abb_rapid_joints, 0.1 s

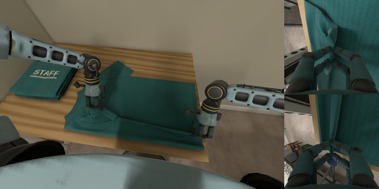R joints 93 59 -121 119 105 -81 54, 271 -228 838, -52 0 -85, 85 0 -52, 0, tips 19 -9 129, 19 7 128, -19 7 128, -19 -9 130. L joints -58 136 27 110 -56 67 36, 333 266 855, -45 0 -89, 89 0 -45, 0, tips 19 9 129, 19 -7 129, -19 -8 129, -19 8 129. Torso joints 679. Base. Head 8 58. Camera 122 10 1365, 52 7 -85, 14 -99 0
T_ROB_R: MoveAbsJ [93.2,58.7,-120.7,119.0,104.9,-81.5,54.2], vmax, fine, tool0;
T_ROB_R: g_MoveTo 0.0;
T_ROB_R: Set_thumb [18.8,-8.9,128.8];
T_ROB_R: Set_index [18.6,6.5,127.8];
T_ROB_R: Set_middle [-18.6,7.3,128.3];
T_ROB_R: Set_ring [-18.6,-9.5,129.5];
T_ROB_L: MoveAbsJ [-58.0,136.2,27.1,109.9,-56.1,67.0,36.4], vmax, fine, tool0;
T_ROB_L: g_MoveTo 0.0;
T_ROB_L: Set_thumb [18.6,8.6,128.6];
T_ROB_L: Set_index [18.6,-6.7,128.6];
T_ROB_L: Set_middle [-18.6,-8.2,129.2];
T_ROB_L: Set_ring [-18.6,7.6,129.1];
Set_torso [679.3];
Set_base [0.0,0.0,0.0];
Set_head [8.0,58.0];

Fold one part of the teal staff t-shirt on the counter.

T_ROB_R: MoveAbsJ [91.8,56.9,-120.7,116.0,105.5,-81.3,52.9], vmax, fine, tool0;
T_ROB_R: Set_thumb [18.7,11.5,116.8];
T_ROB_R: Set_index [18.6,-21.9,108.3];
T_ROB_R: Set_middle [-18.6,-22.4,107.6];
T_ROB_R: Set_ring [-18.6,22.4,107.7];
T_ROB_L: MoveAbsJ [-62.4,138.2,27.9,106.2,-56.0,65.3,35.1], vmax, fine, tool0;
T_ROB_L: Set_thumb [18.6,-11.0,116.9];
T_ROB_L: Set_index [18.6,23.3,107.6];
T_ROB_L: Set_middle [-18.6,23.9,107.1];
T_ROB_L: Set_ring [-18.6,-23.2,107.2];
Set_base [0.1,-0.1,0.0];
Set_head [8.2,58.0];
